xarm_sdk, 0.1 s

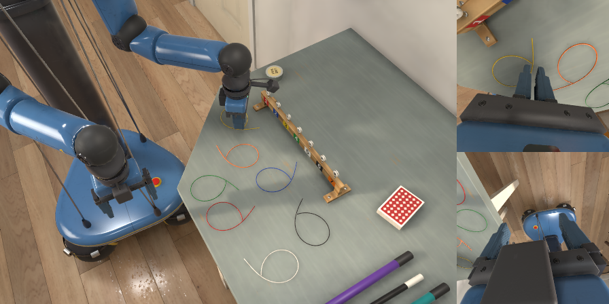R 515 99 887, 0 0 -100, 0 -100 0, 94. L 378 430 836, -1 -1 -100, 84 -54 0, 13. Camera 1013 194 1676, -55 17 -82, 40 91 -8
right.set_servo_cartesian([514.8, 99.4, 887.1, 180.0, 0.0, 0.0])
right.set_gripper_position(850)
left.set_servo_cartesian([378.1, 430.4, 836.0, -180.0, 0.9, 57.5])
left.set_gripper_position(114)

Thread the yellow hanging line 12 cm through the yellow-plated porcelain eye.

right.set_servo_cartesian([514.8, 99.5, 887.0, 180.0, 0.0, 0.0])
left.set_servo_cartesian([377.6, 429.7, 834.6, -180.0, 0.9, 51.5])
